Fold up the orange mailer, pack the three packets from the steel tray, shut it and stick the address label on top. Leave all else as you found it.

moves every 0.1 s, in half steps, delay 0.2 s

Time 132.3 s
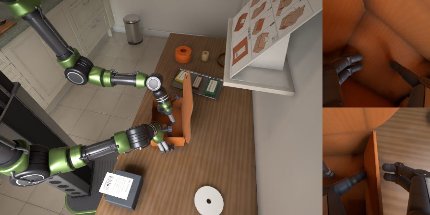C553 R504699347559581497497498400030t500474628i512520630m488521630e392640300 L500703385510599507550501413060t500539637i512463639m488462638e402638408

Rt500507498i500497499m500497499
Rt500507498i500497499m500497499 Lm500504502
Rt500508497i500497499m500497499 Lt500499501
Rt500508497i500497499m500497499 Lt500499500
Rt500509497i500497500m500497500
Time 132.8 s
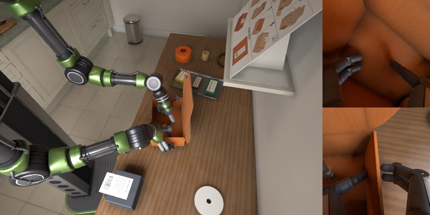C553 R504699347559581497497498400023t500476628i512516629m488517629e392640300 L500703385510599507550501413060t500539637i512463639m488462638e402638408

Ri500496499m500497499
Rt500510496i500496499m500497499
Rt500511496i500495499m500496499 Lm500503502
Rt500511495i500495498
Rt500512495i500494498m500495499 Lt500498501
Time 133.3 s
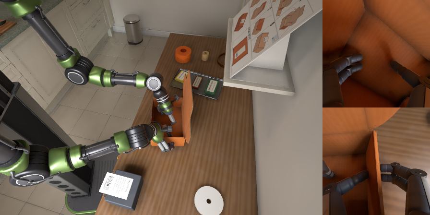C553 R504699347559581497497498400019t500478628i512514628m488514628e392640300 L500703385509599507550501413060t500540637i512463639m488462638e402638408

Rt500512494
Rt500513494i500493498m500495498
Rt500513493i500493497m500494497 Lt500498500
Rt500514493i500492497
Rm500493497
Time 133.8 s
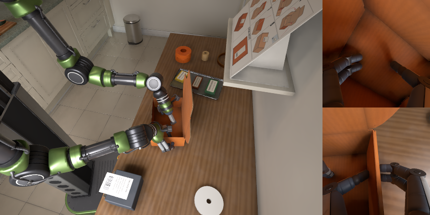C553 R504699347559581497497498400016t500479628i512513629m488513628e392640300 L500703385510599507550501413060t500539637i512463639m488462638e402638408

Rt500515492i500492496
hold
hold
Rt500515491i500491496m500492497
Rt500516491i500490496
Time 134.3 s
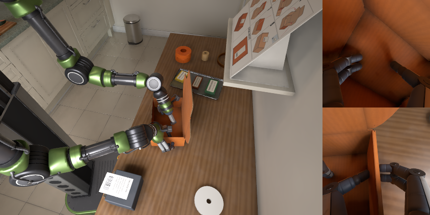C553 R504699347559581497497498400015t500480628i512512628m488512628e392640300 L500703385509599507550501413060t500539637i512463639m488462638e402638408

R500502497502500499500
R500506497501500494500
R500510497
R499514498502500496500 Lt500498501
R500516500
